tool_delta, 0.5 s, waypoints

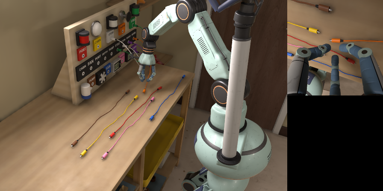R 41 796 1355, -7 98 -21, 69 20 70, 22, tips 0 -19 146, 17 9 146, -16 9 146. Base. Camera 877, 2 56 83, 100 -4 0

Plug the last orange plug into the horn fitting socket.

R506510519511493443501t500500500i501500500m500500500 B500500500
